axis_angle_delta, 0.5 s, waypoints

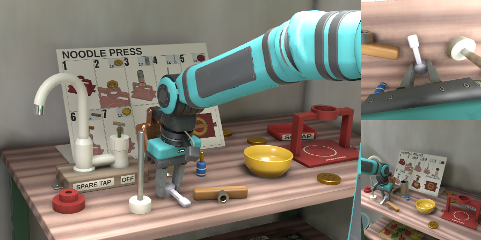R 587 -116 17, 17 -2 -99, 12 99 0, 30. Camera -227 665 515, 68 -68 -29, -70 -72 4

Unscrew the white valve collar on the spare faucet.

position: 0.0 0.0 0.2; rotation: -0.56 0.59 -0.58 0.5; gripper: 5.2
